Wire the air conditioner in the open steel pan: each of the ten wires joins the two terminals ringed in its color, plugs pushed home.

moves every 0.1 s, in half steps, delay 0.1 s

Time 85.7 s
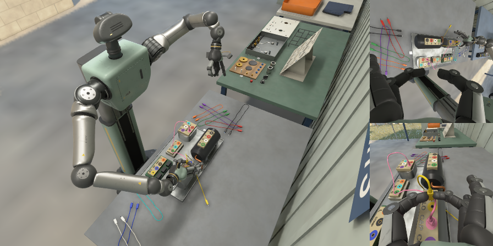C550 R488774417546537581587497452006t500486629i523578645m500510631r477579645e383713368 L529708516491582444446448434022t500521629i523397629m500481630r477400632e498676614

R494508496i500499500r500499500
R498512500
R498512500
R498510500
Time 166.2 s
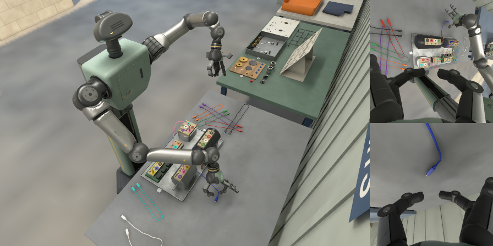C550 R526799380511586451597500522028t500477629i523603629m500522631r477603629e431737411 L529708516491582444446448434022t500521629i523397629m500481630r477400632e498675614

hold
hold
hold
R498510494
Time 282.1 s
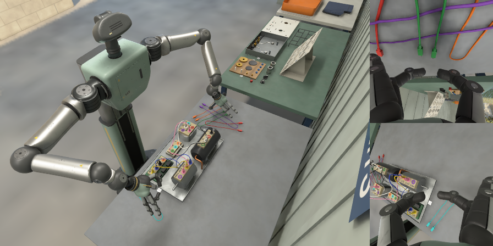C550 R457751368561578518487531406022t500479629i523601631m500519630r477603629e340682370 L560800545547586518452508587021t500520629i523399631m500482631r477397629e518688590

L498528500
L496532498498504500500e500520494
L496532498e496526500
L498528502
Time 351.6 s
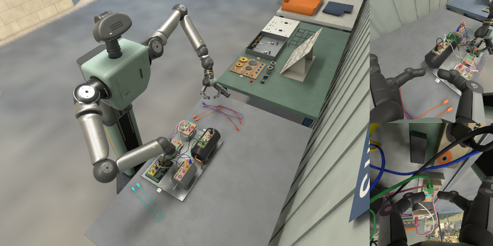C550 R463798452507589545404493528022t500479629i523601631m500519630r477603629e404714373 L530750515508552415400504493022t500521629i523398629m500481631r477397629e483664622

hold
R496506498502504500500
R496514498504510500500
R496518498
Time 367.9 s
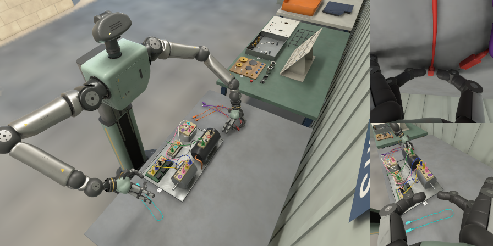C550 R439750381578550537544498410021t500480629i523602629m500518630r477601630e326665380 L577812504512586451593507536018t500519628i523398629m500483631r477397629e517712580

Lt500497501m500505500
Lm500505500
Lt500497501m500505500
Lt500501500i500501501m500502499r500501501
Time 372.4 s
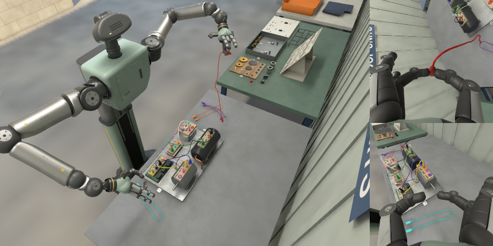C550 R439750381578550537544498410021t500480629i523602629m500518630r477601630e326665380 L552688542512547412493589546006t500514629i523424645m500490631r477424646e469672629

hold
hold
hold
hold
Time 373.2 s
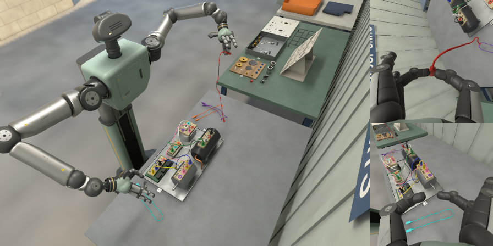C550 R439750381578550537544498410021t500480629i523602629m500518630r477601630e326665380 L552688542512547412493588546006t500514629i523422645m500490631r477422646e469672629

hold
hold
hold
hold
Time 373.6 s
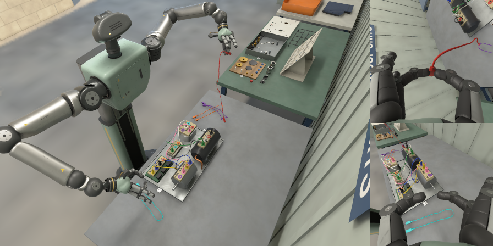C550 R439750381578550537544498410021t500480629i523602629m500518630r477601630e326665380 L552688542512547412493588546006t500514629i523422645m500490631r477422646e469672629

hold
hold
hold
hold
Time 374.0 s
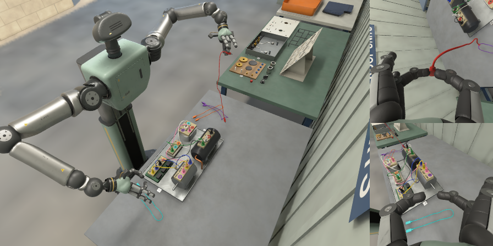C550 R439750381578550537544498410021t500480629i523602629m500518630r477601630e326665380 L552688542512547412493588546006t500514629i523422645m500490631r477422646e469672629

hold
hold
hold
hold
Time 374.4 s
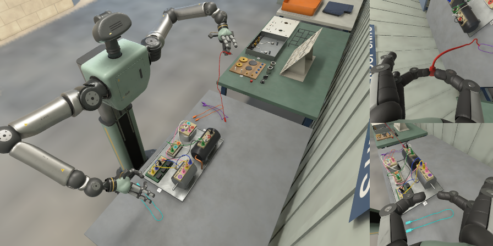C550 R439750381578550537544498410021t500480629i523602629m500518630r477601630e326665380 L552688542512547412493588546006t500514629i523422645m500490631r477422646e469672629

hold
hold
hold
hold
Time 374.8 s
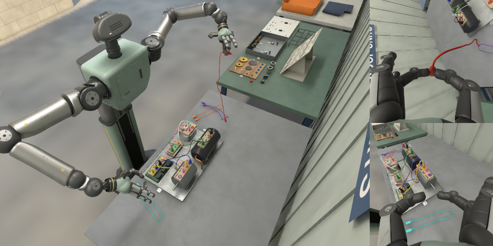C550 R439750381578550537544498410021t500480629i523602629m500518630r477601630e326665380 L552688542512547412493588546006t500514629i523422645m500490631r477422646e469672629

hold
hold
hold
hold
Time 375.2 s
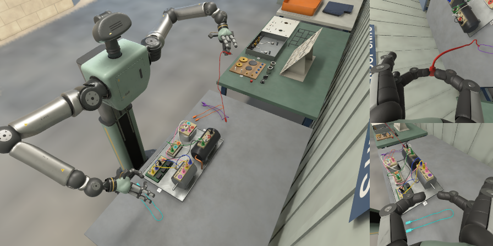C550 R439750381578550537544498410021t500480629i523602629m500518630r477601630e326665380 L552688542512547412493588546006t500514629i523422645m500490631r477422646e469672629

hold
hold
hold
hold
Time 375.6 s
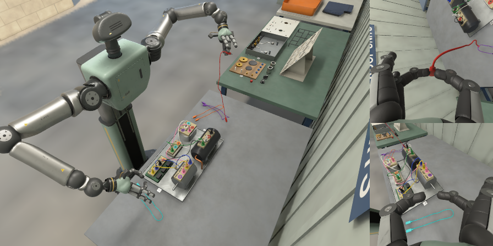C550 R439750381578550537544498410021t500480629i523602629m500518630r477601630e326665380 L552688542512547412493588546006t500514629i523422645m500490631r477422646e469672629

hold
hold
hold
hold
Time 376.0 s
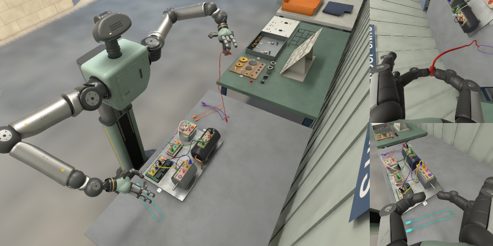C550 R439750381578550537544498410021t500480629i523602629m500518630r477601630e326665380 L552688542512547412493588546006t500514629i523422645m500490631r477422646e469672629

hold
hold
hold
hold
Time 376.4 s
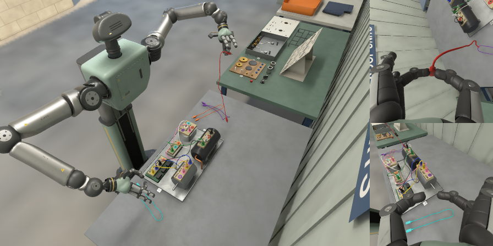C550 R439750381578550537544498410021t500480629i523602629m500518630r477601630e326665380 L552688542512547412493588546006t500514629i523422645m500490631r477422646e469672629

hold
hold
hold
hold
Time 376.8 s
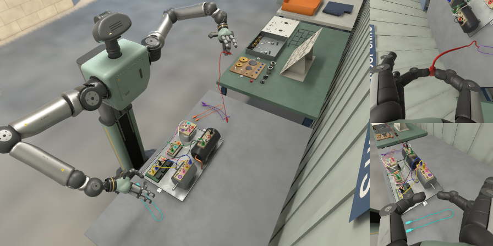C550 R439750381578550537544498410021t500480629i523602629m500518630r477601630e326665380 L552688542512547412493588546006t500514629i523422645m500490631r477422646e469672629

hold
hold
L503492490498500502500
L511488477494498506500
L516494467490494509500
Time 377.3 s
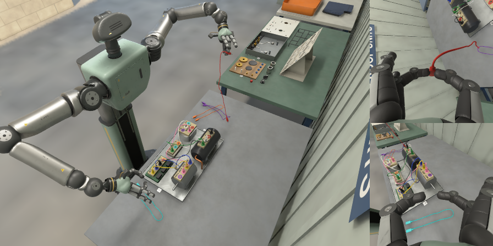C550 R439750381578550537544498410021t500480629i523602629m500518630r477601630e326665380 L552687541512546412492589545006t500514629i523422645m500490631r477422646e471673628

L520504461489492513500
L521506453489492519500
L525504446489490523500
L530500436490486527500
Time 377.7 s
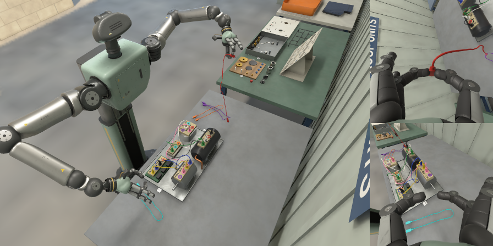C550 R439750381578550537544498410021t500480629i523602629m500518630r477601630e326665380 L557687533512541409481590538006t500514629i523422645m500490631r477422646e476675627

L536498424488482531500
L543504409490480535500t500493496
L547510403492478537500t500492495m500513493
L548512401494476536500t500490494m500515491
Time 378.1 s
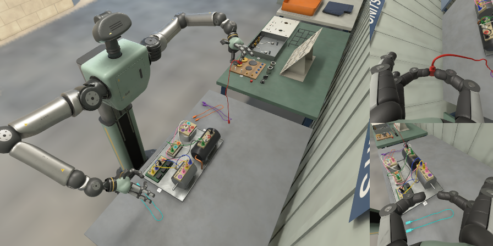C550 R439750381578550537544498410021t500480629i523602629m500518630r477601630e326665380 L565688517514536408457586527006t500514629i523422645m500490631r477422646e488677621

L550512397494476536500t500489493m500517489
L550510397496474536500t500488493m500518488
L548510399496474534500t500487491m500520486
L545510405496476530500e562504428
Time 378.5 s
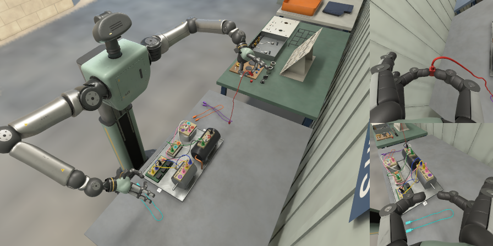C550 R439750381578550537544498410021t500480629i523602629m500518630r477601630e326665380 L578691492520537409429569512006t500514628i523422645m500490631r477422646e508681604

L543510407498478528500
L541508417501480522500t500487492
L534512430503482518500
L521516441503486512500
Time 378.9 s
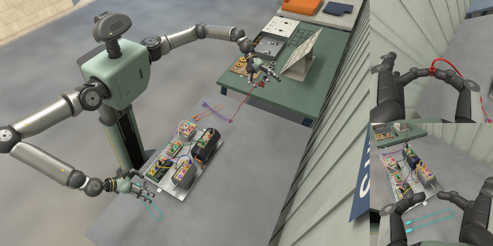C550 R439750381578550537544498410021t500480629i523602629m500518630r477601630e326665380 L587693474525540412416555501006t500514628i523422645m500490631r477422646e517681592

L509520449502488508500
L500526460500490506500t500488493m500518488
L490528465498494506500t500492495i500501500m500513492r500501500
L480530473500498506500t500494497m500510495
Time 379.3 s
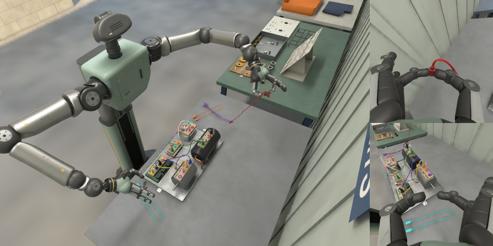C550 R439750381578550537544498410021t500480629i523602629m500518630r477601630e326665380 L591698463529543415412548494006t500514628i523422645m500490631r477422646e522682582

L471530480502502506500
L457536488506506508500
L444542495511508509500i500499500e500500500
L432544500515512515500e500492498
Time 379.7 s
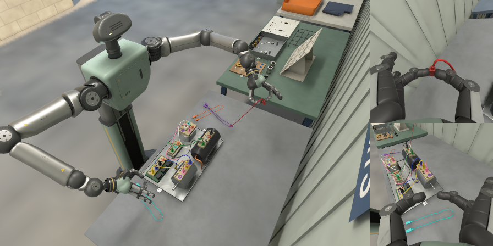C550 R439750380578550537544498410021t500480629i523602629m500518630r477601630e326664380 L583707457525548416409542497007t500514629i523424646m500490631r477424646e523684580

L426542502519514519500m500511494r500499500
L422546504521516521500t500493496m500513493
L420548505523518525500
L416550507528518526500t500493497m500511494
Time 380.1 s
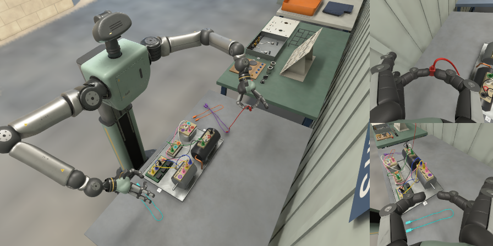C550 R439750381578550537544498410021t500480629i523602629m500518630r477601630e326665380 L567717457509562422405528512006t500514629i523422645m500490631r477422646e524683578

L412552507528520528500t500492496m500513492
L408558507517520525500t500491495m500515490
L412562509503516520500t500489494m500517489
L417568515497514518500t500490495m500516490
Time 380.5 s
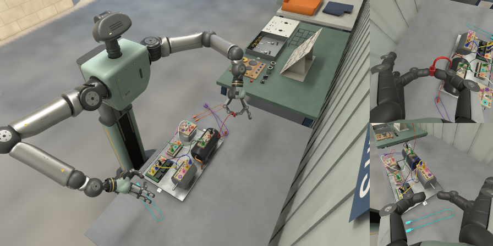C550 R439750380578550537544498410021t500480629i523602629m500518630r477601630e326664380 L548730458486572432404507528006t500514629i523423646m500490631r477422646e525686575

L425568516497514518500t500492496i500501500m500513492e491530517
L435572514499514518500t500494497m500511494e494526506
L442576509499514516500
L452574507491508511500i500499500
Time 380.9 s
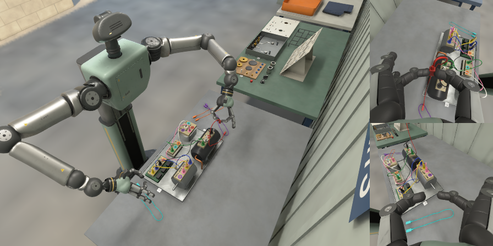C550 R439750381578550537544498410021t500480629i523602629m500518630r477601630e326665380 L534744460471569433407497536006t500514629i523424646m500490631r477422646e524691577

L456572507482504505500
L463562510476502501500t500493496m500512493
L469548512476500499500
L478542509478498499500
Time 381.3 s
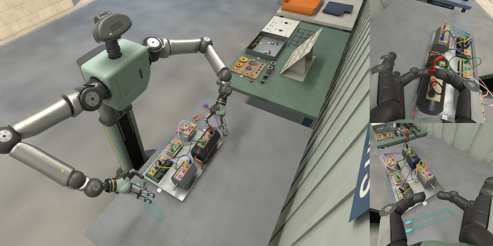C550 R439750380578550537544498410021t500480629i523602629m500518630r477601630e326665380 L525759461465560428409497541006t500514629i523422646m500490631r477422646e520699582

L486542507482498499500
L492538502488500499500
L496530502
L500514500
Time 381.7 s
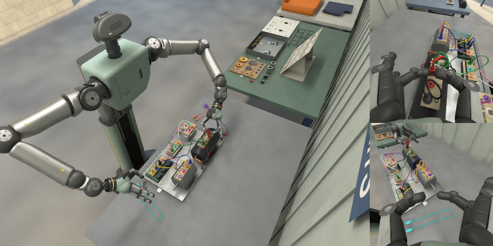C550 R439750381578550537544498410021t500480629i523602629m500518630r477601630e326665380 L521768462466550420409503541006t500514629i523422646m500490631r477422646e517705586

L498504502
hold
hold
L503502510t500492495i500499499m500513492r500499499
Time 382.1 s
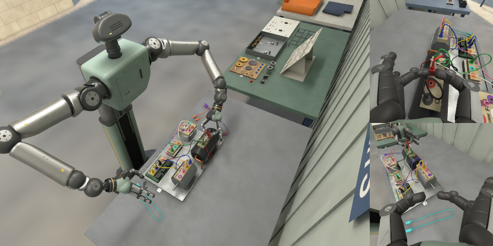C550 R439750380578550537544498410021t500480629i523602629m500518630r477601630e326665380 L521770462466550420409503541006t500514629i523422646m500490631r477422646e516706586

L505508518498500500500t500489494m500517489
L505516518496500500500t500489493m500518488
L503518512
L500516506e502500496
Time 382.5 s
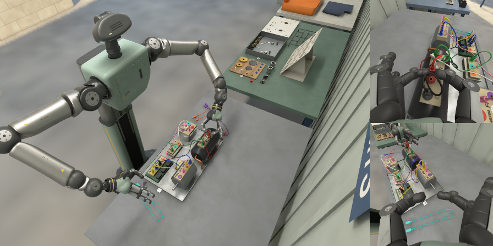C550 R439750380578550537544498410021t500480629i523602629m500518630r477601630e326665380 L522772464466549420409504541006t500514629i523422645m500490631r477422645e516706587

L500510502
L500508502
L498510502
L496514502t500488493i500501500m500520487r500501500
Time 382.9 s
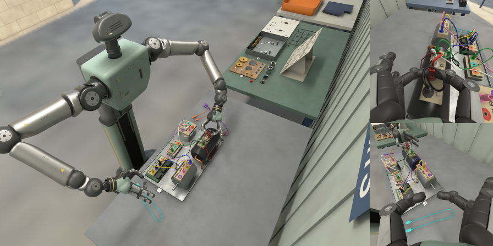C550 R439750380578550537544498410021t500480629i523602629m500518630r477601630e326665380 L523775465466548419409504541006t500514629i523422645m500490631r477422645e516706586

L496518502t500486491m500523483
L498518504t500484489m500526480
Lt500482488m500529477
Lt500480486m500531473
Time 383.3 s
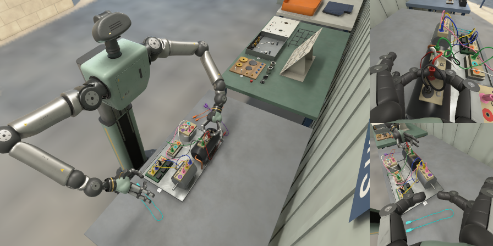C550 R439750381579550537544498410021t500480629i523602629m500518630r477601630e326665380 L523776465466548419409504541006t500514628i523423645m500490631r477423645e516707586

Lt500478484m500533470
L498512502t500479485m500532472
L498504502t500481487m500530476
L498496502t500483488m500528478
L494494504t500484489m500527480
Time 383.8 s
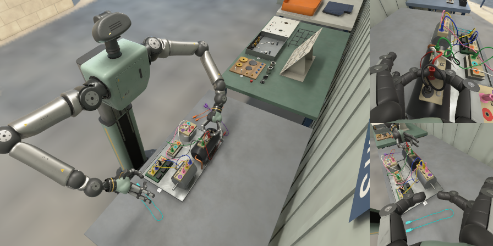C550 R439750381578550537544498410021t500480629i523602629m500518630r477601630e326665380 L523776465466548419409504541006t500513629i523423645m500490631r477423645e516707586

L490494505t500486491i500500501m500524483r500500501
L490496505t500489493i500503502m500519487r500503502
L490498505t500491495i500502501m500517489r500502501
Lt500489494i500501500m500519488r500501500
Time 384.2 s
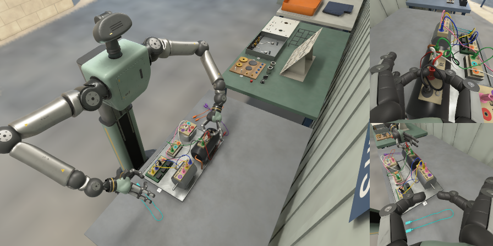C550 R439750380578550537544498410021t500480629i523602629m500518630r477601630e326665380 L522775465466548419409504540006t500513629i523423646m500489631r477423646e515707587

Lt500488493m500521486
Lt500485490i500498499m500526480r500498499
L498500500t500479484i500497499m500533470r500497499
L502506500t500479483i500498499m500534468r500498499
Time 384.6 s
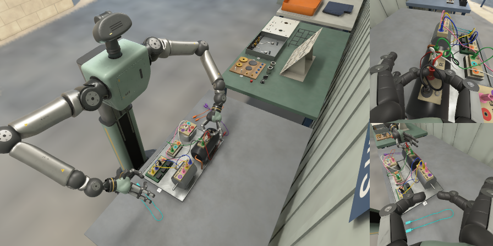C550 R439750380578550537544498410021t500480629i523602629m500518630r477601630e326664380 L522775465466548419409504541006t500513629i523423645m500489631r477423645e515707587

L500516500t500478483r500499500
L500526502m500534468
L500526502
hold
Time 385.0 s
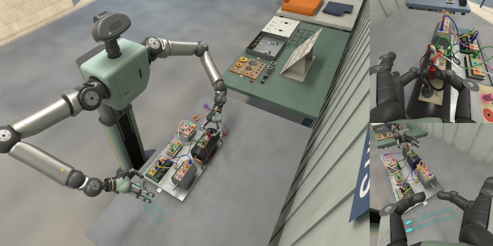C550 R438750381579550537544498410021t500480629i523602629m500518630r477601630e326665380 L522777465466548419409505541006t500513629i523422645m500489631r477422645e516708586

hold
hold
L498510502
L498514502
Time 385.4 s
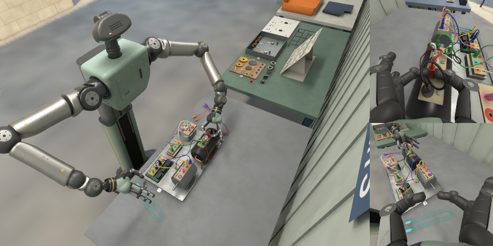C550 R439750381578550537544498410021t500480629i523602629m500518630r477601630e326665380 L523778465466548419409504541006t500513629i523422645m500489631r477422645e516708585

L498518502
L498522502
hold
hold
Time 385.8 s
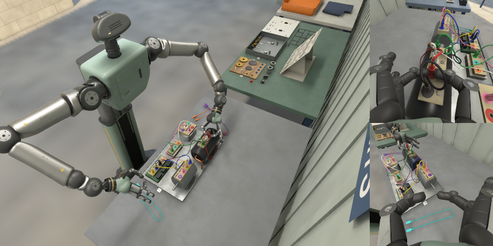C550 R438750381579550537544498410021t500480629i523602629m500518630r477601630e326665380 L522778465466548419409505541006t500513629i523422645m500489631r477422645e516709585

L500510502
L500500502m500534470
L498498502t500484488i500494497m500527479r500494497
Lt500495496i500483491m500510493r500486492
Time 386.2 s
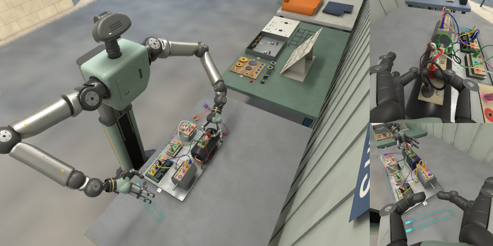C550 R439750380578550537544498410021t500480629i523602629m500518630r477601630e326665380 L523778465466549420409504541006t500513629i523422645m500489631r477422645e516708585

Lt500504500i500481488m500496499r500477485
Lt500505500i500485490m500494499
Li500490492m500494500
Lt500504500i500493494m500495500r500496496
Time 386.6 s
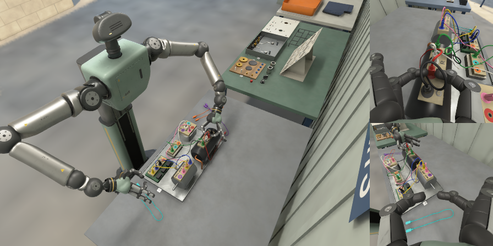C550 R439750381578550537544498410021t500480629i523602629m500518630r477601630e326665380 L522778465466548419409504541013t500516629i523403633m500486630r477400632e516708585

L500498502t500501500m500499500
L500494502r500499499
L498474498m500501500r500496496
L498456496r500496496
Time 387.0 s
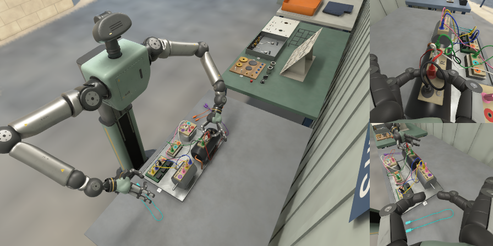C550 R439750381578550537544498410021t500480629i523602629m500518630r477601630e326665380 L522776464466548419409504541017t500518629i523397629m500483630r477400632e516708586

L498466496
L498486500r500496496
Lr500496496
Lt500499500m500501500r500497497
